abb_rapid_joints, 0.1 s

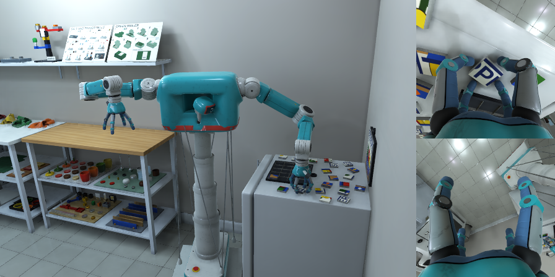R joints 49 84 -30 128 101 -102 -33, 335 -349 334, 0 0 -100, 0 100 0, 126, tips 0 -73 123, 72 0 123, 0 72 123, -72 0 123. L joints -7 62 -12 99 -122 76 -23, 300 521 13, 2 0 -100, 82 -57 1, 56, tips 0 35 123, 34 0 123, 0 -34 123, -34 0 123. Torso joints 593. Base. Camera 1764 307 756, -94 -15 -31, -14 99 -4
T_ROB_R: MoveAbsJ [49.4,83.5,-30.1,127.8,101.2,-102.1,-33.1], vmax, fine, tool0;
T_ROB_R: g_MoveTo 126.1;
T_ROB_R: Set_thumb [0.0,-72.6,123.2];
T_ROB_R: Set_index [72.4,0.0,123.3];
T_ROB_R: Set_middle [0.0,72.4,123.3];
T_ROB_R: Set_ring [-72.4,0.0,123.3];
T_ROB_L: MoveAbsJ [-6.7,61.7,-12.4,99.0,-121.9,76.3,-22.7], vmax, fine, tool0;
T_ROB_L: g_MoveTo 55.8;
T_ROB_L: Set_thumb [0.0,34.8,123.3];
T_ROB_L: Set_index [34.4,0.0,123.1];
T_ROB_L: Set_middle [0.0,-34.4,123.3];
T_ROB_L: Set_ring [-34.5,0.0,123.2];
Set_torso [592.6];
Set_base [0.0,0.0,0.0];

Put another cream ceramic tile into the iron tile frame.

T_ROB_R: Set_index [72.3,0.0,123.3];
T_ROB_R: Set_ring [-72.3,0.0,123.3];
T_ROB_L: MoveAbsJ [-6.7,61.6,-12.4,99.0,-121.9,76.2,-22.7], vmax, fine, tool0;
T_ROB_L: g_MoveTo 49.0;
T_ROB_L: Set_thumb [0.0,29.8,123.3];
T_ROB_L: Set_index [30.4,0.0,123.1];
T_ROB_L: Set_middle [0.0,-29.4,123.3];
T_ROB_L: Set_ring [-30.5,0.0,123.2];
